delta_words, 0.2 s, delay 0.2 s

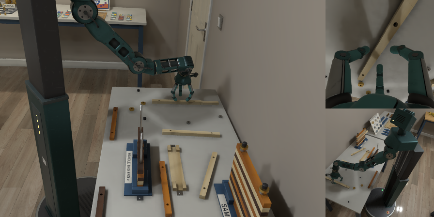R 154 820 1561, 0 100 0, 6 0 -100, 57, tips 0 -37 153, 32 19 152, -32 18 153. Base. Camera 864, 3 50 87, 100 -6 0

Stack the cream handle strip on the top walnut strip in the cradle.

R down 23 tipaway 0 open 1i500500500m500500500 B500500500
